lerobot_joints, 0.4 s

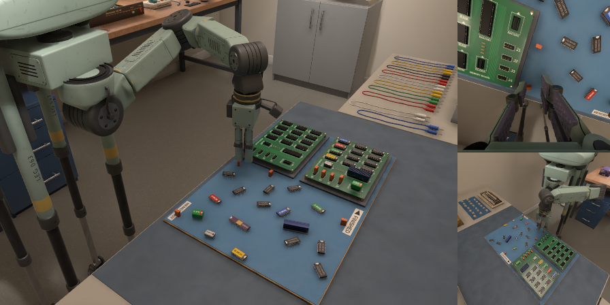R joints -84 109 75 121 67 92 -49, 593 129 67, 1 1 -100, 17 -99 -1, 27. Torso joints 593. Base. Camera 877 -584 585, -35 75 -56, 90 43 1
{"j1.pos": -84.2, "j2.pos": 109.3, "j3.pos": 75.4, "j4.pos": 121.0, "j5.pos": 66.8, "j6.pos": 91.9, "j7.pos": -49.3, "grip.pos": 23, "t1.pos": 592.9, "forward.pos": 0.0, "left.pos": 0.0, "turn_left.pos": 0.0}

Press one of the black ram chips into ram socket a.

{"j1.pos": -82.6, "j2.pos": 108.9, "j3.pos": 74.7, "j4.pos": 128.4, "j5.pos": 65.9, "j6.pos": 89.9, "j7.pos": -62.0, "grip.pos": 23, "t1.pos": 591.6, "forward.pos": 0.0, "left.pos": 0.0, "turn_left.pos": 0.0}
